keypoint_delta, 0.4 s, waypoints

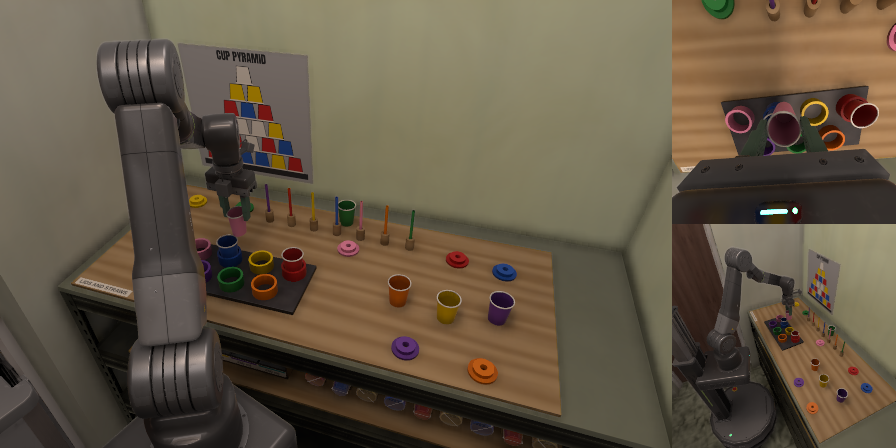R -255 672 946, 1 100 0, 95 -1 -32, 45. Base. Camera 826, 0 60 80, 100 1 0

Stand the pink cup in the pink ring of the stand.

R407510503503499498494500501
